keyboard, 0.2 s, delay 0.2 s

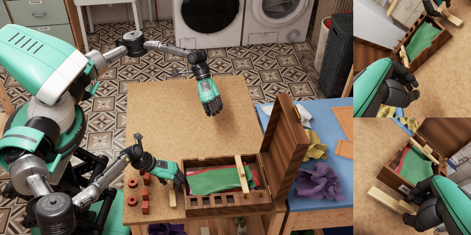R -68 1119 817, 8 100 0, 99 -8 8, 27, tips 15 26 124, 21 68 126, 4 68 125, -13 69 122, -27 70 109. L 92 1029 1085, 25 97 -3, -11 6 99, 4, tips 15 -38 125, 21 -56 125, 4 -56 125, -12 -57 121, -27 -59 109. Base. Camera 1171, -3 70 72, 100 4 0

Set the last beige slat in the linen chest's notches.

R> a1 f2 s1
